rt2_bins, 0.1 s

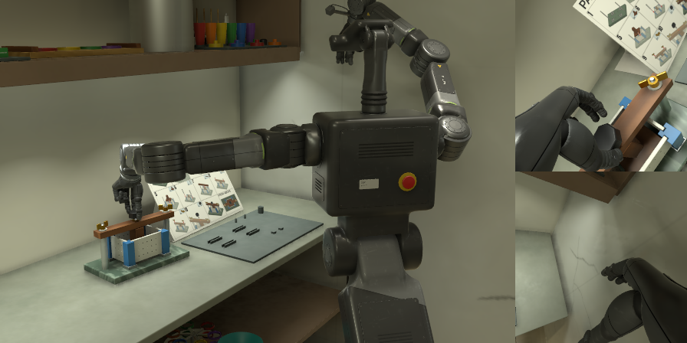R 564 -115 1408, 0 0 -100, 100 0 0, 96, tips 15 -12 123, 21 106 124, 4 106 125, -13 107 122, -28 104 102. L 310 627 984, 0 0 -100, -96 -26 0, 52, tips 21 -9 124, 23 -76 125, 6 -76 125, -10 -42 58, -22 -41 53. Base. Camera -1398 560 1515, 96 -18 -24, -18 -98 -1

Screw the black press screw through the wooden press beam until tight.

0 128 129 128 128 128 128 0 128 128 128 128 128 128 128 128 128 128 128 128 128 128 128 125 124 128 128 128 128 119 127 127 128 128 128 128 128 128 128 128 128 129 129 128 129 128 128 128
